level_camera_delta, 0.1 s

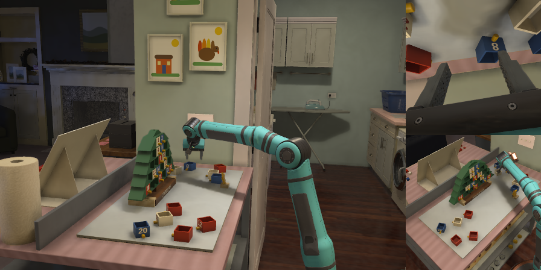R -39 523 2067, 2 82 57, -100 -1 5, 65. Base. Camera 638, 0 19 98, 100 -2 0

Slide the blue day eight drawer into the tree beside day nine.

R477505554496534499500 B500500500
